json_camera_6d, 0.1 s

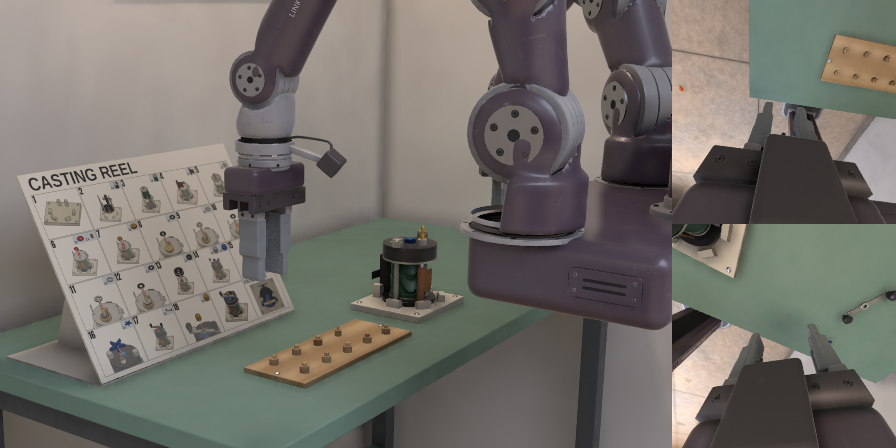R 295 -7 1822, -2 98 19, -5 -19 98, 64. L -84 50 1240, -1 98 21, 59 -16 79, 32. Base. Camera 1348, 1 -98 -21
{"right": {"position": [0.295, -0.007, 1.822], "rotation": [-0.999, -0.010, -0.054, -0.051, -0.191, 0.980], "gripper": 0.064}, "left": {"position": [-0.084, 0.050, 1.240], "rotation": [-0.811, -0.129, 0.571, 0.585, -0.161, 0.795], "gripper": 0.032}, "base": [0.000, 0.000, 0.000]}

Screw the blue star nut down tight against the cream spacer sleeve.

{"right": {"position": [0.336, 0.009, 1.864], "rotation": [-0.975, 0.028, -0.222, -0.223, -0.199, 0.954], "gripper": 0.064}, "left": {"position": [-0.085, 0.050, 1.240], "rotation": [-0.811, -0.128, 0.571, 0.585, -0.160, 0.795], "gripper": 0.032}, "base": [0.000, 0.000, 0.000]}
